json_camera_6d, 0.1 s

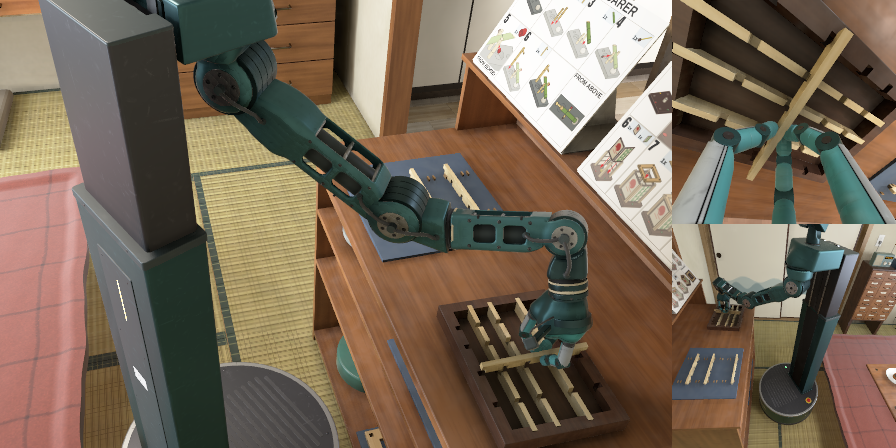R 359 219 1167, -6 66 75, -24 -74 63, 3, tips 0 -16 152, 5 3 151, -5 3 151. Base. Camera 1724, 4 -77 -64
{"arm": {"position": [0.359, 0.219, 1.167], "rotation": [-0.970, 0.140, -0.198, -0.236, -0.739, 0.631], "gripper": 0.003, "thumb": [0.000, -0.016, 0.152], "index": [0.005, 0.003, 0.151], "middle": [-0.005, 0.003, 0.151]}, "base": [0.000, 0.000, 0.000]}

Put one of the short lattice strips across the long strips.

{"arm": {"position": [0.358, 0.222, 1.169], "rotation": [-0.970, 0.145, -0.196, -0.239, -0.732, 0.639], "gripper": 0.022, "thumb": [0.000, 0.007, 0.139], "index": [-0.021, -0.012, 0.128], "middle": [0.022, -0.013, 0.128]}, "base": [0.000, 0.000, 0.000]}
